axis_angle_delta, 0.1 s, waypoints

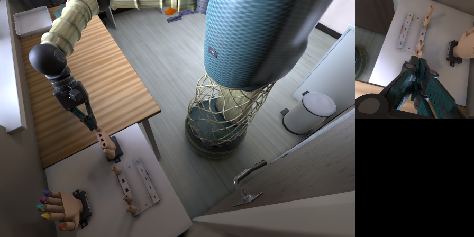R 787 50 240, 1 51 -86, 100 -1 1, 1. Base. Camera 672 472 759, -26 -45 -86, -85 53 -2

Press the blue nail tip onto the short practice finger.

position: 0.5 -2.4 -0.8; rotation: -0.28 0.30 -0.91 0.6; gripper: 0.0
base: -0.1 0.0 0.0
